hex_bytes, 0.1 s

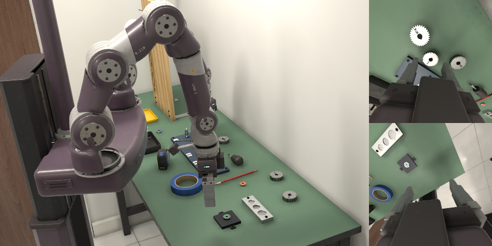R -3 756 1146, 0 100 0, -3 0 -100, 94. L 1 881 1815, 0 100 -1, 77 0 -64, 62. Base. Camera 933, -4 43 90, 100 10 0

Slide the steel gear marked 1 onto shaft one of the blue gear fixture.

8008008008008008000007FF8038087FA7FA61F585800800800
